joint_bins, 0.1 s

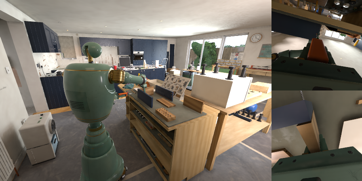R joints 75 27 -67 47 90 -100 -83, 638 -330 923, 11 -12 -99, 75 66 0, 18. L joints 49 19 -96 95 -55 -44 -54, 445 -110 930, 66 -76 0, 75 66 -1, 42. Torso joints 363. Base. Camera -759 -629 1431, 91 27 -32, 28 -96 -1

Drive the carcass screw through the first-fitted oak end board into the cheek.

128 128 128 128 128 128 128 0 128 127 128 127 128 128 128 74 128 128 128 128
